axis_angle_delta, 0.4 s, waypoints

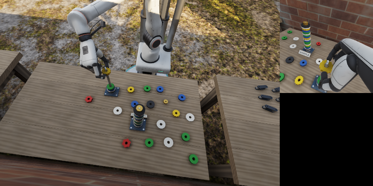R 456 -249 231, 0 42 -91, 100 2 1, 28, tips 23 33 157, 23 100 159, 9 64 89, -14 60 79, -31 59 72. Base. Camera 922 -24 853, -49 -2 -87, -11 99 4

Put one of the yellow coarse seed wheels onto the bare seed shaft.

position: 0.0 0.0 -8.6; gripper: 1.3; thumb: 0.1 0.8 -0.2; index: 0.1 -0.8 -0.2; middle: 0.0 0.0 0.0; ring: 0.0 0.0 0.0; little: 0.1 0.0 0.0
base: 0.0 0.0 0.0
